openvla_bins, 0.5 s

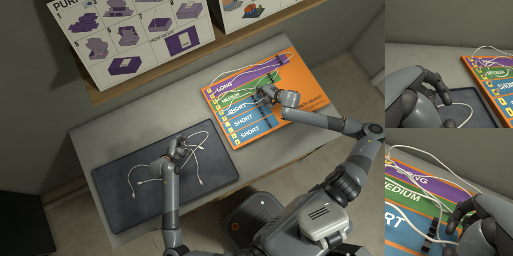R 352 -148 1550, -18 37 91, -33 -90 29, 7, tips 17 30 108, 25 63 109, 6 44 75, -13 40 66. L -16 84 1433, 79 2 62, 33 83 -45, 9, tips 17 -28 107, 26 -65 109, 6 -44 75, -13 -40 67. Base. Camera 1508, -5 -29 -96

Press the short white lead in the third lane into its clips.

128 129 124 128 128 128 0 128 132 128 127 122 128 128 128 128 128 128 128 128 128 128 128 128 128 25 128 128 128 128 128 128 128 128 128 128 128 128 128 128 128
